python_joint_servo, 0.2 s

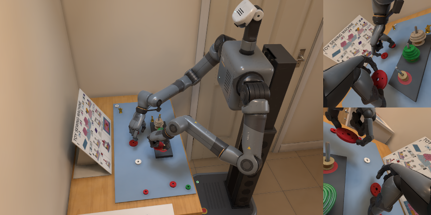R joints 25 21 -41 91 38 -59 -10, 561 -8 63, -1 -1 -100, 58 81 -1, 35, tips 17 11 112, 27 81 113, 6 43 75, -13 40 66. L joints 0 37 -35 125 17 -66 22, 463 129 112, -1 1 -100, -90 44 1, 33, tips 17 -13 110, 27 -80 111, 6 -44 66, -13 -41 59. Torso joints 757. Base. Camera 542 1134 1181, -7 -78 -63, -100 8 2
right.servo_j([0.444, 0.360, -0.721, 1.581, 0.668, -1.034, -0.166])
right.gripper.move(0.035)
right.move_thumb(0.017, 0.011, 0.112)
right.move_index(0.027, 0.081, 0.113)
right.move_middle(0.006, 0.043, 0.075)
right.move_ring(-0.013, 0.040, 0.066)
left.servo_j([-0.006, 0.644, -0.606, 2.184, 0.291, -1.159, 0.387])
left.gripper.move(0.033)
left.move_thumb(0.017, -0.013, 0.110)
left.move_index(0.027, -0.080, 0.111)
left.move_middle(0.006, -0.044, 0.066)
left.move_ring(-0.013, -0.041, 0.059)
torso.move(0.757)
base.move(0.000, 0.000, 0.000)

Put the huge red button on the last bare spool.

right.servo_j([0.495, 0.294, -0.723, 1.410, 0.620, -0.942, -0.137])
right.move_index(0.027, 0.082, 0.114)
left.servo_j([0.013, 0.593, -0.675, 2.249, 0.210, -1.258, 0.448])
left.gripper.move(0.018)
left.move_thumb(0.018, -0.017, 0.110)
left.move_index(0.027, -0.075, 0.111)
left.move_ring(-0.013, -0.040, 0.059)
